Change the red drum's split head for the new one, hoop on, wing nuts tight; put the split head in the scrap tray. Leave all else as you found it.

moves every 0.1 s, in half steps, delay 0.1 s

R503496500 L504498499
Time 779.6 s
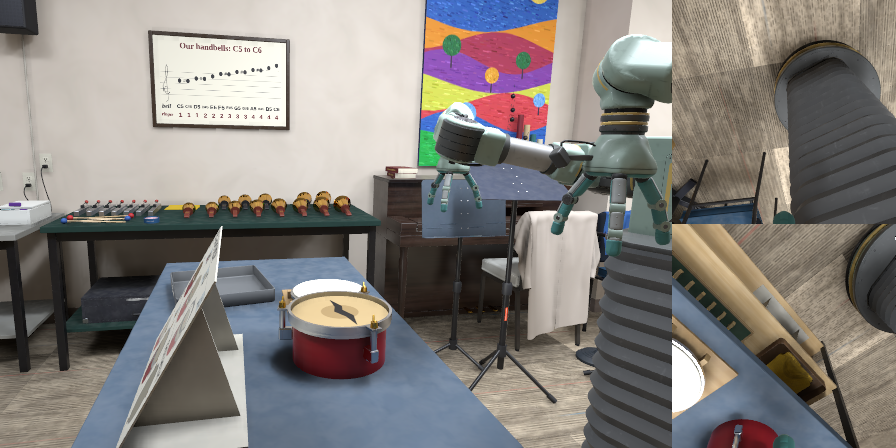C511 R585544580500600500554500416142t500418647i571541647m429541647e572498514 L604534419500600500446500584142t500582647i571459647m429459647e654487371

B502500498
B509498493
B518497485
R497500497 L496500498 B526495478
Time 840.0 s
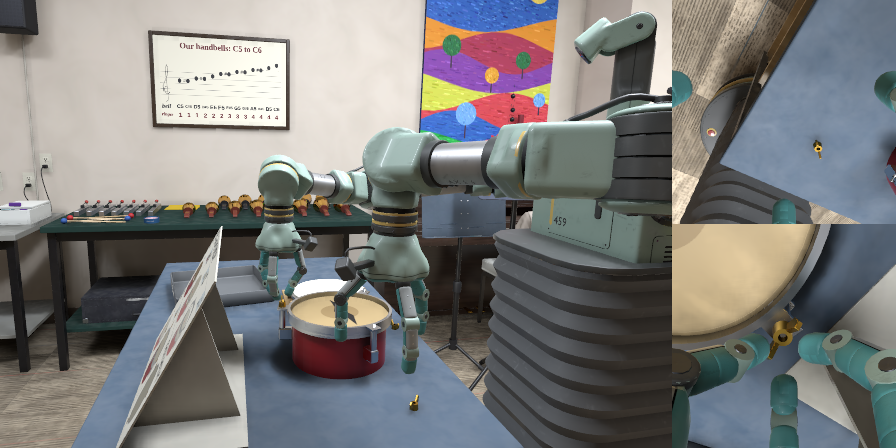C511 R473580486500600500406500465022t500481647i517509647m484510647e528529529 L520567399500600500404500529119t500567647i559466647m441466647e572503350

R500510494500424500500
R501504492500386500500
R501498489500358500500e497470487
R504498489500344500500
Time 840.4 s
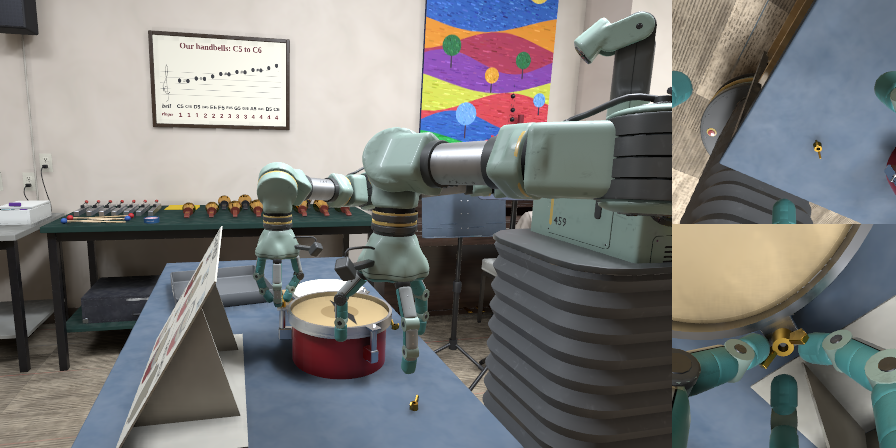C511 R472583485500600500423500437022t500481647i517510647m484510647e528529528 L520567399500600500404500529119t500567647i559466647m441466647e572503350

R504498489500338500500t500501499
R508498491500338500500
R511498491500338500500
R512498492500338500500
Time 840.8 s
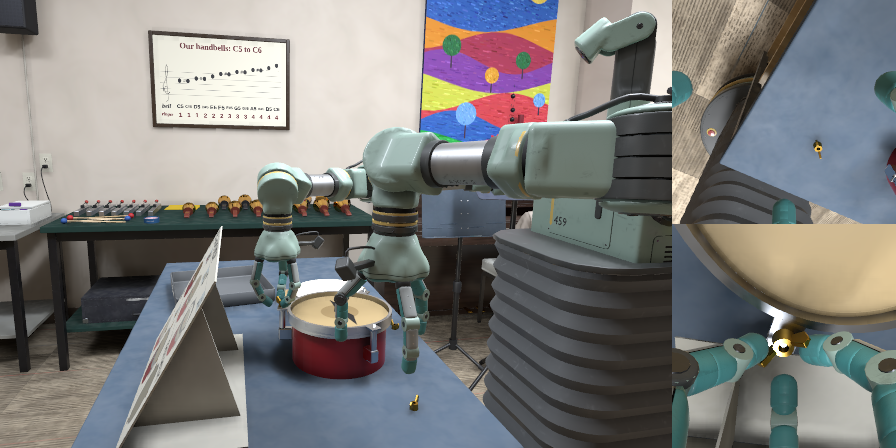C511 R472583483500600501497501400023t500480647i516510647m484510647e527524528 L520567399500600500404500529119t500567647i559466647m441466647e572503350

R513496494500336500500
R514496498500336500500
R516496500500336500500i501498500
R515498502500336500500t500502499
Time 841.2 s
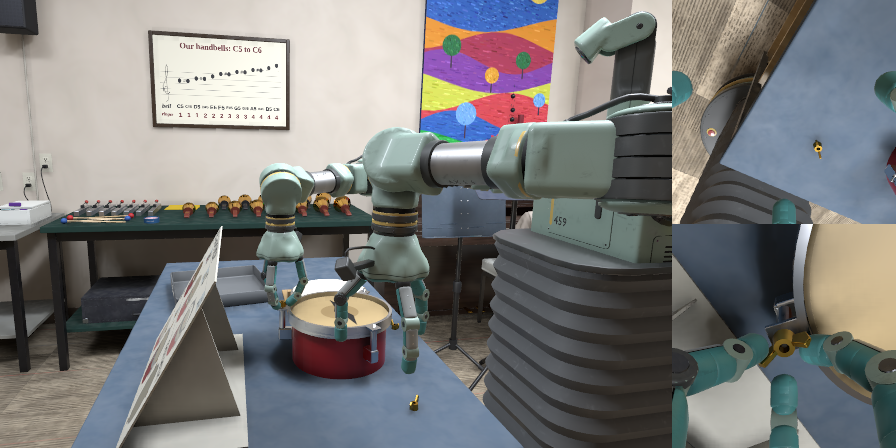C511 R474583482500600501575501434023t500480647i516510647m484510647e527521529 L520567399500600500404500529119t500567647i559466647m441466647e572503350

R515498505502338499500
R514498509502338499500
R512498511502338499500
R509496513499336498500i501497500
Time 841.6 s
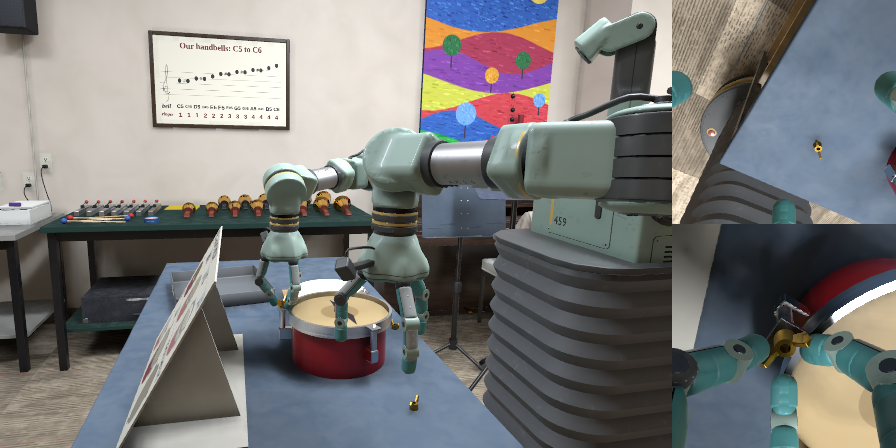C511 R476583482500600501599500517022t500481646i516510647m484510647e527517531 L520567399500600500404500529119t500567647i559466647m441466647e572503350

R506496513499336498500
R503496513499336498500t500501500
R501498513500336500500
R498498513500336500500i501497499
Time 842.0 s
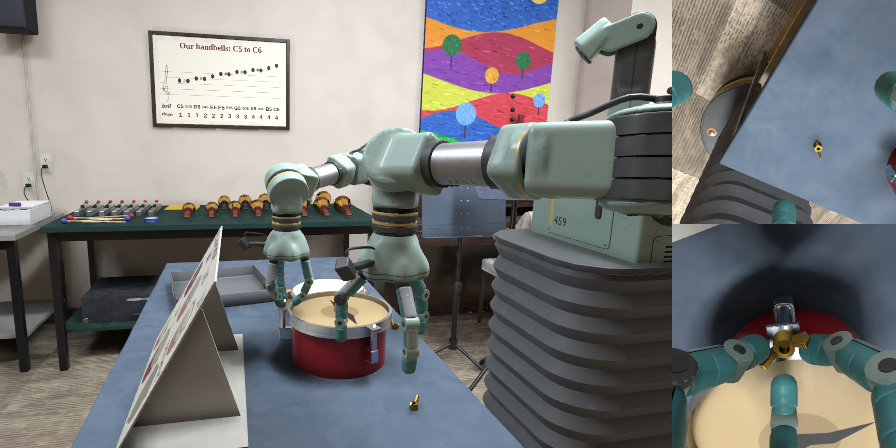C511 R477583484500600500549500587022t500481646i516510647m484510647e528514533 L520567399500600500404500529119t500567647i559466647m441466647e572503350

R496498511500336500500
R492496509500338500500e499498490
R492496507500338500500
R491498505500342500500i502498500
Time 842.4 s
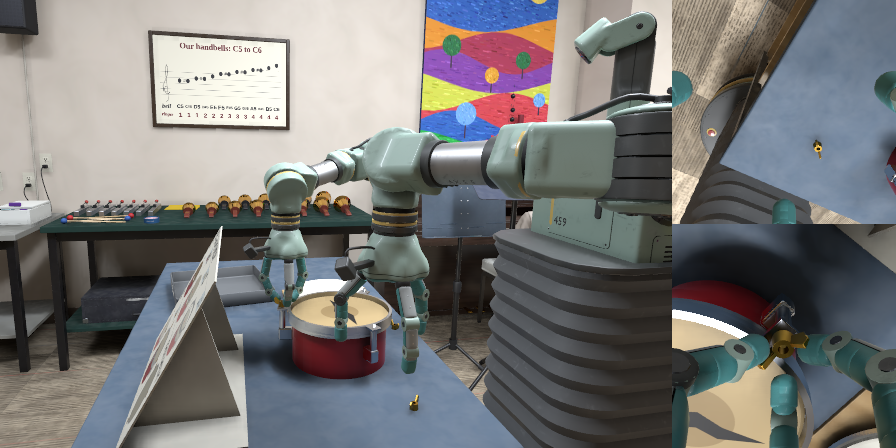C511 R476583486500600500464500593022t500481647i516509646m484510647e528512533 L520567399500600500404500529119t500567647i559466647m441466647e572503350

R493498501500366500500
R494496500500404500500
R497496500500476500500i502498501
R500492500500546500500
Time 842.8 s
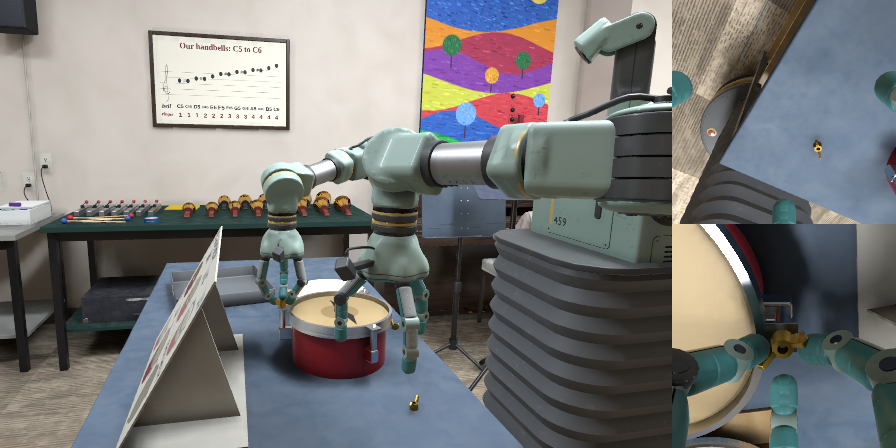C511 R474583487500600500410500543022t500481647i516509646m484510647e528511532 L520567399500600500404500529119t500567647i559466647m441466647e572503350

R503482500500604500500
R503470500500636500500t500498500i503501500m497501500
R503462500500652500500i501503500
R504462499501660502500t500497500
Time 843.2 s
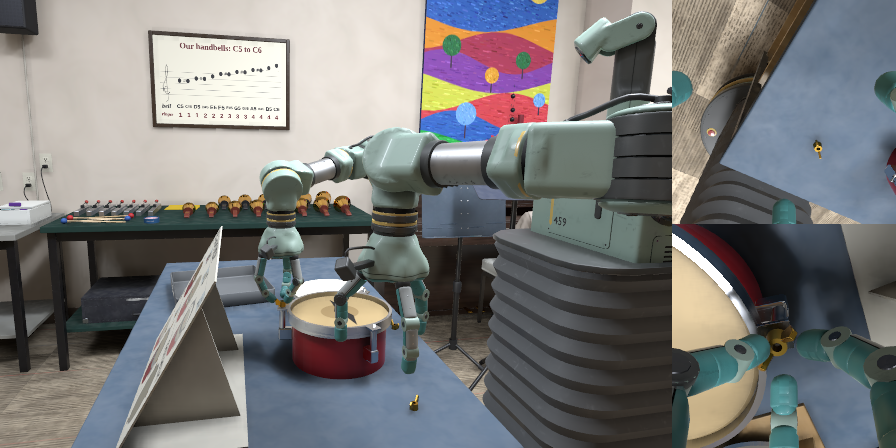C511 R474582486500600500431500573023t500481646i519507647m483510647e528511531 L520567399500600500404500529119t500567647i559466647m441466647e572503350

R504472499501662502500i500503500m499501500
R506484498500662500500
R504492499500662500500i500501500
R504496499500662500500
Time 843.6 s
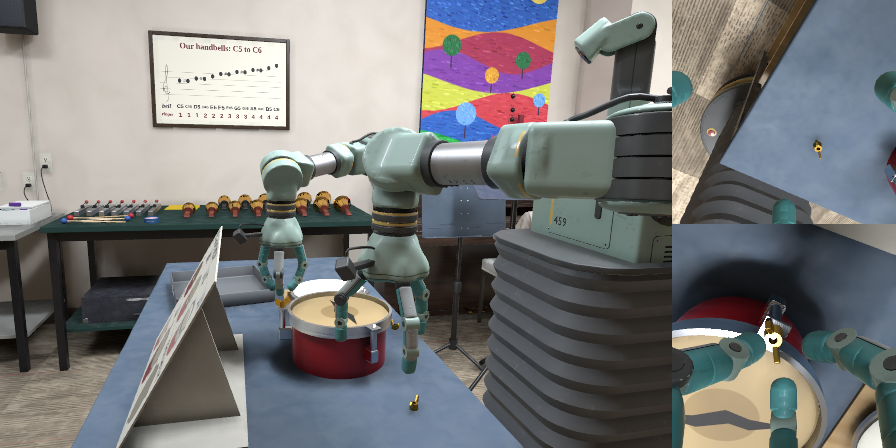C511 R474577486500600500511500599028t500478646i519511647m481511647e528509532 L520567399500600500404500529119t500567647i559466647m441466647e572503350

R503496497501662502500e499526493
R505496496501662502500
R505498496500662503500
R504500499498662501500
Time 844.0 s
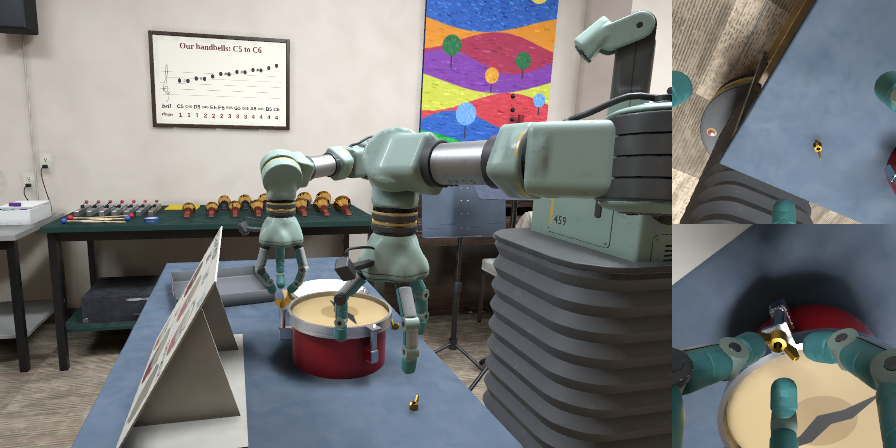C511 R474577486500600500584500555028t500478646i519511647m481511647e528512532 L520567399500600500404500529119t500567647i559466647m441466647e572503350

R504500499498662501500
R503498497500662500500
R505498496500662500500
R505496496500662500500
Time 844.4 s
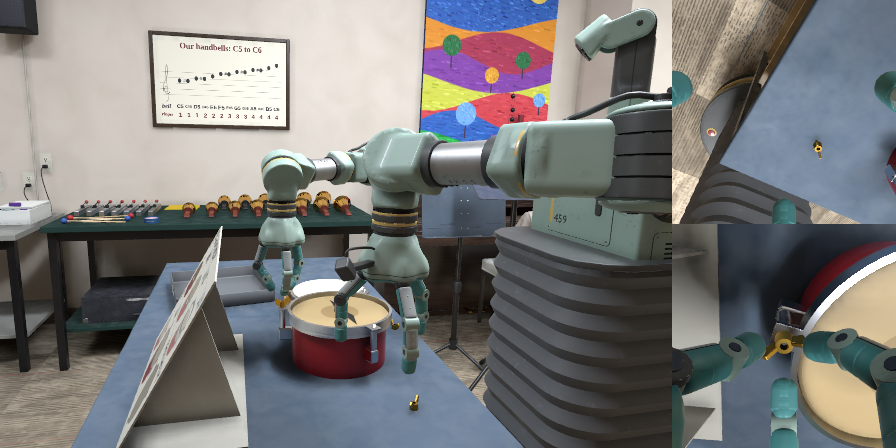C511 R474577485500600500595500470028t500478646i519511647m481511647e528515532 L520567399500600500404500529119t500567647i559466647m441466647e572503350

R505496496500662500500
R504496499500662500500
R503496497500662500500
R504498499500654500500
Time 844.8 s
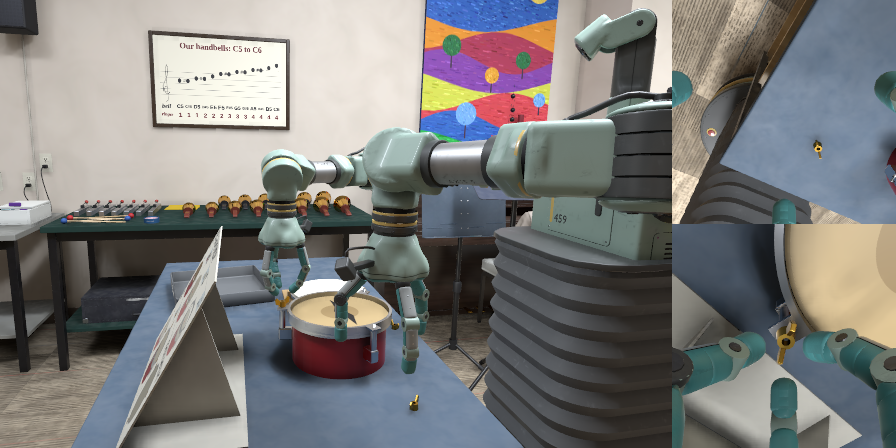C511 R474577485500600500538500407028t500478646i519511647m481511647e528518531 L520567399500600500404500529119t500567647i559466647m441466647e572503350

R504498499500614500500
hold
hold
R503498500
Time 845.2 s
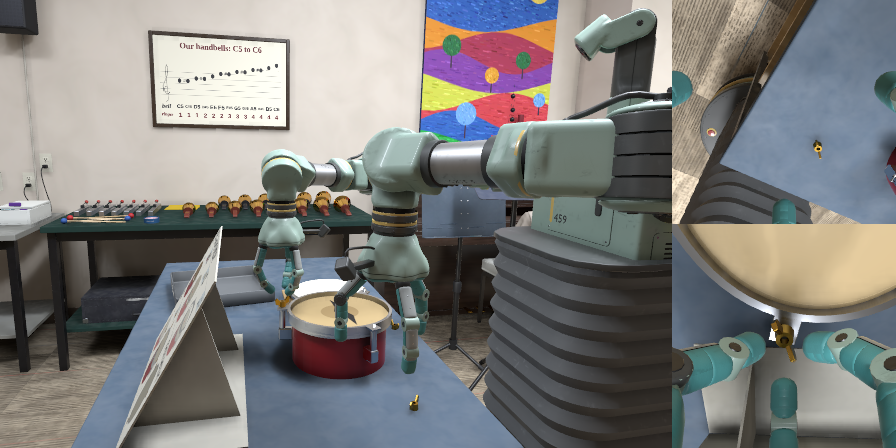C511 R474577484500600500471500404028t500478646i519511647m481511647e528521531 L520567399500600500404500529119t500567647i559466647m441466647e572503350

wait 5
R504498502
hold
hold
hold
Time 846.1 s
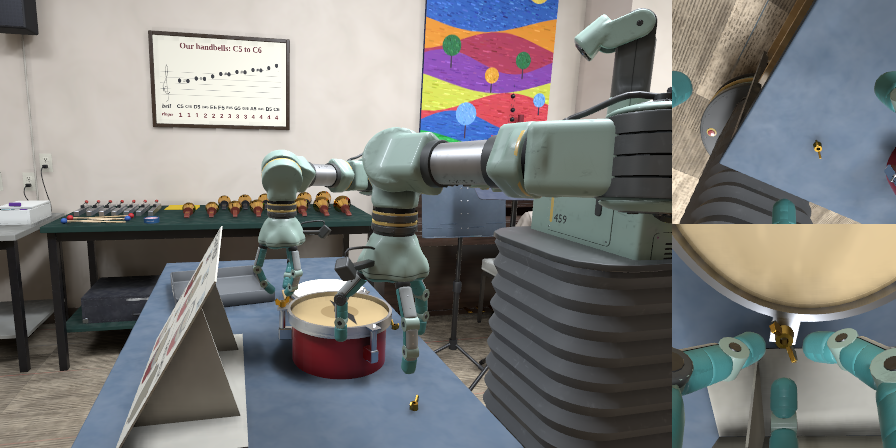C511 R474577484500600500468500405028t500478646i519511647m481511647e528521531 L520567399500600500404500529119t500567647i559466647m441466647e572503350

R503508503
R503518503
R503530503
R501534502t500503500i497498500m503499500
R503530500t500503499i495497498m505497498
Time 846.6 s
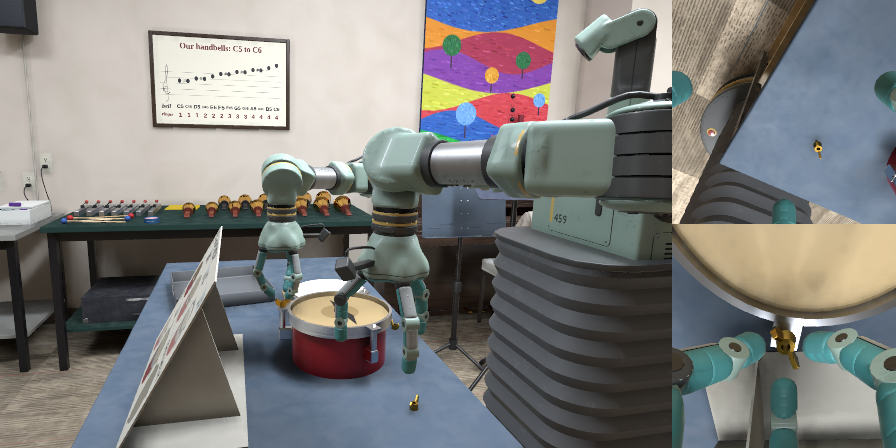C511 R474579485500600500468500405028t500478646i519511647m481511647e528523531 L520567399500600500404500529119t500567647i559466647m441466647e572503350

R503522500t500503500i497498500m503498500
Rt500504500i496498500m504498500
R503504500i497498501m503498501
Rt500499500i499500500m501500500
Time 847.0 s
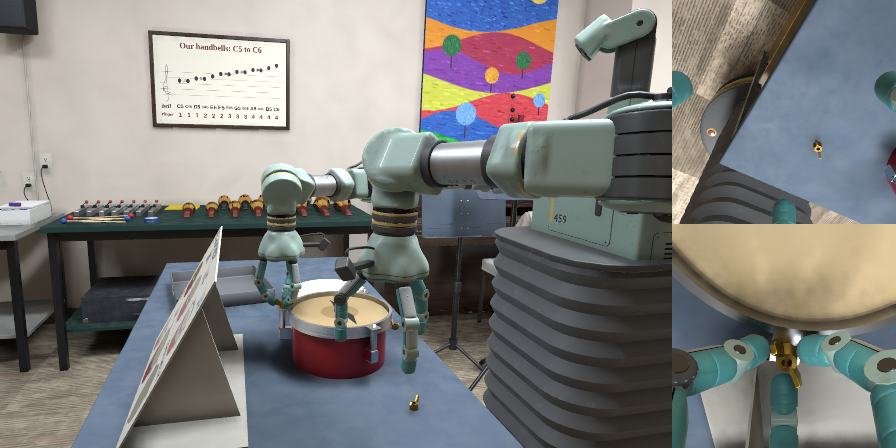C511 R474584485500600500468500405020t500482646i515509646m485509646e528525531 L520567399500600500404500529119t500567647i559466647m441466647e572503350

Rt500504498i495497497m505497497
Rt500507497i490494495m510494495
Rt500511496i487492493m513493493
Rt500505498i491495495m507497496
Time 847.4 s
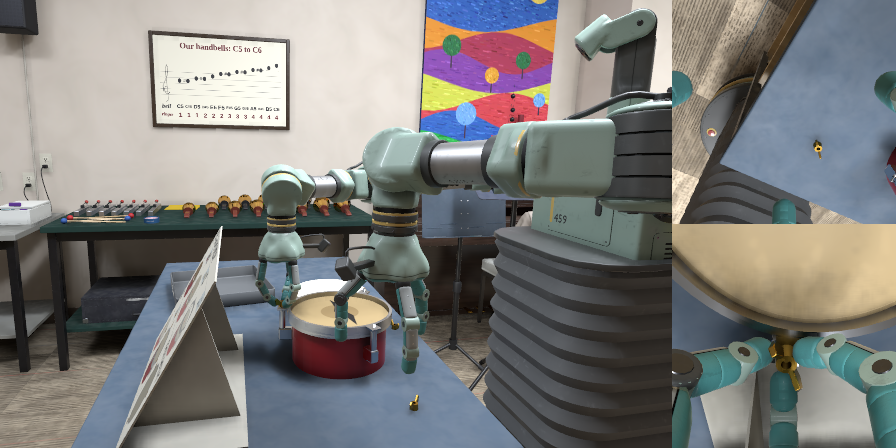C511 R474584485500600500468500405012t500486645i513507646m488506645e528526531 L520567399500600500404500529119t500567647i559466647m441466647e572503350

R504496502498498501500i491495495m506498497
R504496502498486501500i490495495
R503496500498466501500m507498497
R503496500501428502500
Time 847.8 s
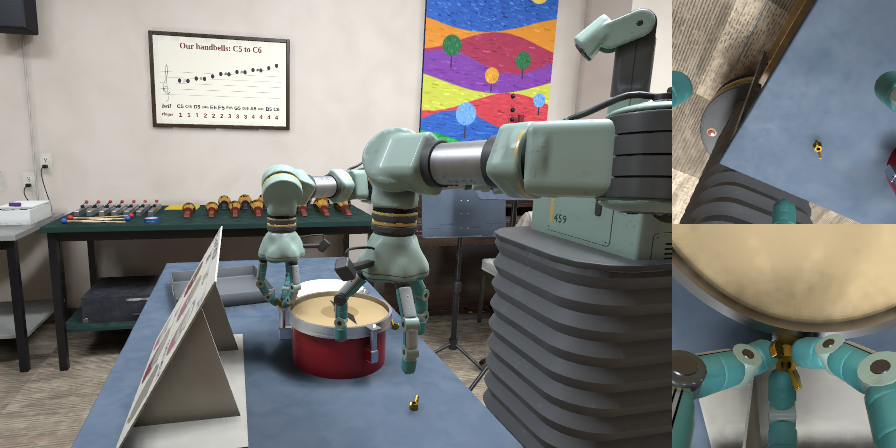C511 R474584485500600500471500404010t500487645i512507646m489505645e528526531 L520567399500600500404500529119t500567647i559466647m441466647e572503350

R503496500501392502500m508499497
R503496500501368502500m509500497
R503496500500356500500t500504498i491494494m510501496
R503496500500352500500
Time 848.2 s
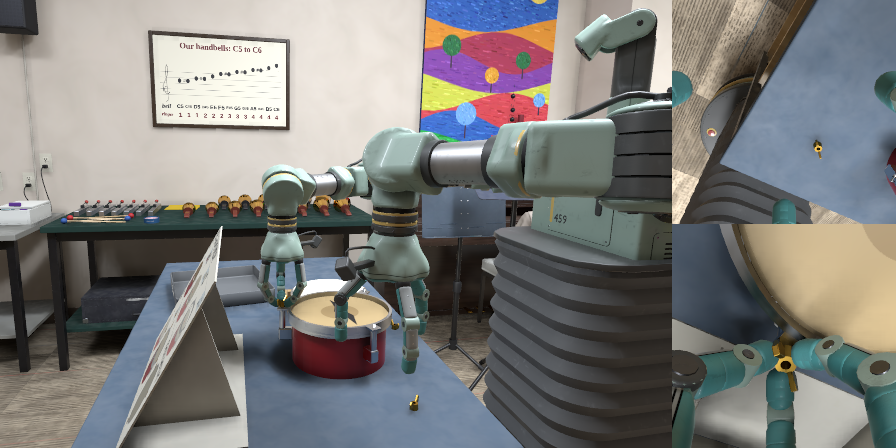C511 R474584484499600500526500403010t500488644i512507646m488504645e528523531 L520567399500600500404500529119t500567647i559466647m441466647e572503350

R503496500500350500500i490493494m511501495
R504496499501350502500
R504496499501350502500
R506496500501350502500t500504498i489493494m512501495
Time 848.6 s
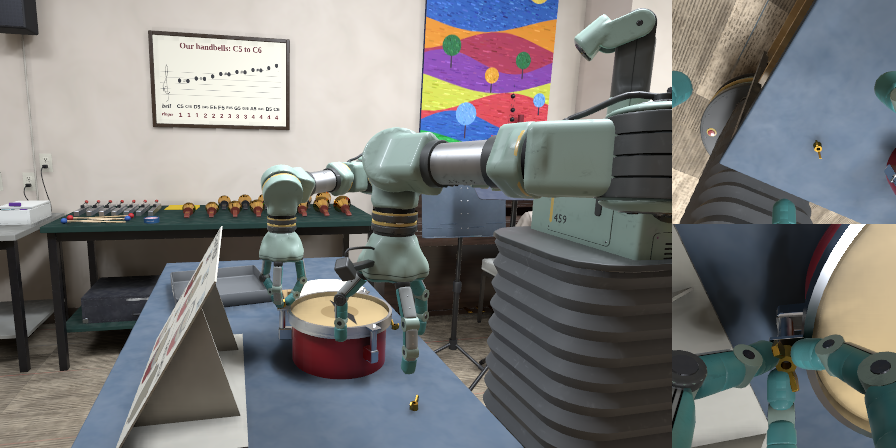C511 R474584484500600500588500452009t500488644i512507645m489504645e528520531 L520567399500600500404500529119t500567647i559466647m441466647e572503350

R506496500500350500500
R504496502500350500500t500505498
R504496502500350500500i487492493m513500495
R504496502501350502500
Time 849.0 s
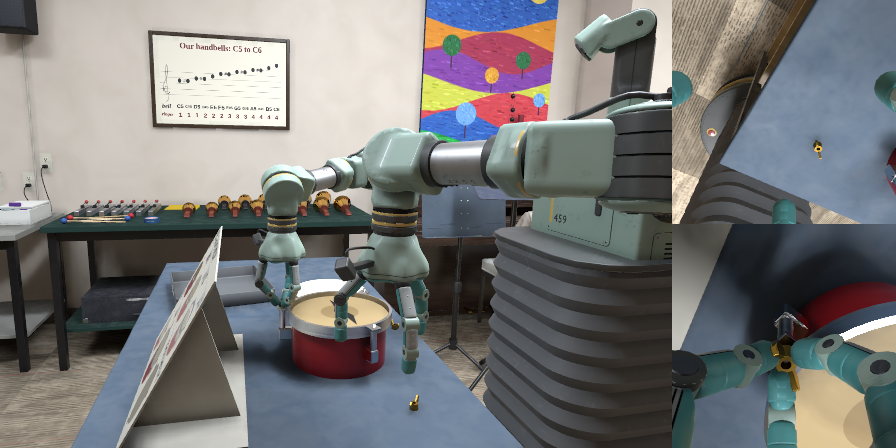C511 R474584484500600500595500531009t500488644i512507645m489505645e528517531 L520567399500600500404500529119t500567647i559466647m441466647e572503350

R504496502501350502500
R504496502501350502500i487492492m514501494
R504496502500350500500i488493493m513501494
R503496503500350500500t500504498i489493494
